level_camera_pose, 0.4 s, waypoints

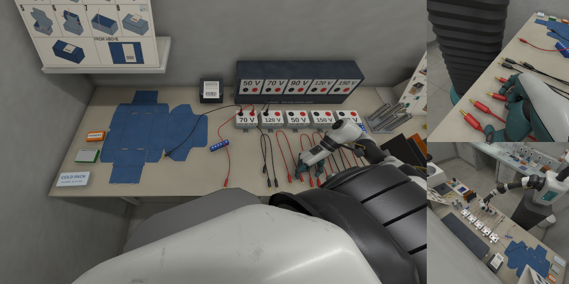R 384 705 238, 6 88 -47, -99 0 -13, 41, tips 16 8 118, 15 86 119, 6 43 74, -10 40 66, -22 39 60. Base. Head -20 60. Camera 714, 0 87 49, 100 0 0
R596676309506588453401500487041t500500500i500500500m500500500r500500500l500500500 B500500500 E500500

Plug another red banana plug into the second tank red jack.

R597676309506588453401500487043t499498500m500501500
